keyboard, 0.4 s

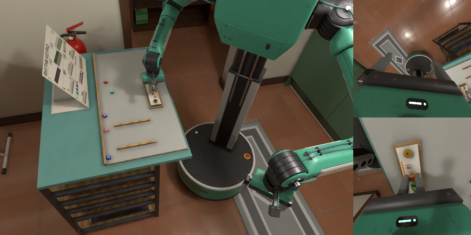R -66 996 990, 0 100 0, -96 0 -27, 18. L 313 759 296, 1 100 0, -87 0 48, 110. Base. Camera 1063, 5 78 63, 100 -6 0

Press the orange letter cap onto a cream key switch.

R> d1 f8 s1 e1 j2 x10
